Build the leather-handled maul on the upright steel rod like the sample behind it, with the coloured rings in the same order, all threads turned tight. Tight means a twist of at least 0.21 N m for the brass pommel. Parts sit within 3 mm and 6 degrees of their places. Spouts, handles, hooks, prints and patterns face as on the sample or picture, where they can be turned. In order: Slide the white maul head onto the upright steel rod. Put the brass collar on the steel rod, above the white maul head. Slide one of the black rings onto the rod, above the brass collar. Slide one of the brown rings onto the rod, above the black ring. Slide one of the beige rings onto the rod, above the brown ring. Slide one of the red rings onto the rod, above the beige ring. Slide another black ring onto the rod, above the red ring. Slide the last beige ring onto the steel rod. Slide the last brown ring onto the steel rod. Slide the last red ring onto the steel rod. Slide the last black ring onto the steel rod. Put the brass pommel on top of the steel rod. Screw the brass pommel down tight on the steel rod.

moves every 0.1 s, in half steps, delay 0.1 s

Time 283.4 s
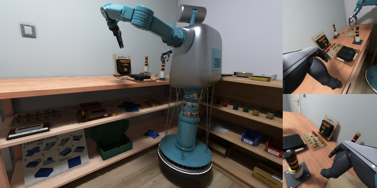C514 R563492622485592464413504548031t515515624i515578626m506543574e663463630 L463471493534594505513500401081t515501624i521405626m505405625e498447422

R484546594516524488500e467508509
R482548593516524488500e465506510
R480548592516526488500
R479550594516526488500
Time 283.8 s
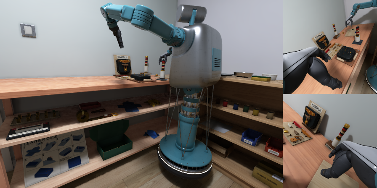C514 R560501644488597477423505563031t515515624i515578626m506543574e657465632 L463471493534594505513500401081t515501624i521405626m505405625e498447422

R480552592516524488500
R480552592516524488500
R483556591518524489500
R485558588518524489500
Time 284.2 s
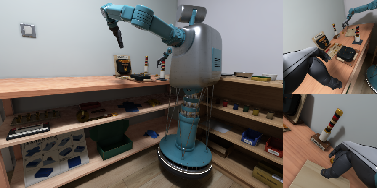C514 R557512664494599489436504577031t515515624i515578626m506543574e647468634 L463471493534594505513500401081t515501624i521405626m505405625e498447422

R489560581514520492500
R491556569510514494500
R495544550
R497528530
